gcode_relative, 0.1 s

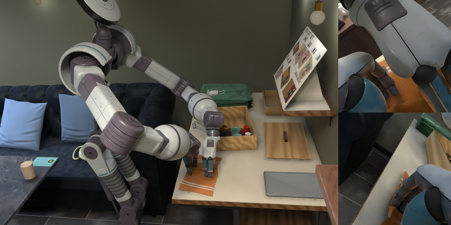R 434 -140 20, 0 1 -100, 1 100 1, 45, tips 22 30 152, 30 94 154, 6 96 153. L 524 -145 20, 0 -1 -100, 1 100 -1, 44, tips 21 -30 152, 29 -92 154, 6 -96 153. Base. Camera 676 -1516 1025, -21 87 -44, 98 18 -9

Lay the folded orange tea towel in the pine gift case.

T1 G91 G1 X0.0 Y0.0 Z0.0 A0.0 B0.0 C0.0 S26.8
T1 M100 (middle) 0.0 -1.1 0.4
T2 G91 G1 X-0.1 Y-0.3 Z-0.1 A0.0 B0.0 C0.0 S26.2
T2 M100 (thumb) -0.4 1.2 0.7
T2 M100 (middle) 0.0 1.1 0.4
